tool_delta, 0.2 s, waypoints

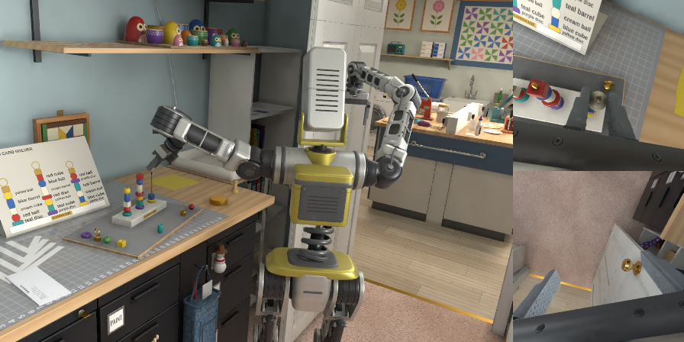R 407 325 1892, 0 100 0, -100 0 1, 110. L -372 534 1757, -63 75 23, 34 0 94, 23. Base. Camera 719, 2 29 96, 100 -7 0

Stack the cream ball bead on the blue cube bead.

R500499501 L465499542500500500477 B500500500
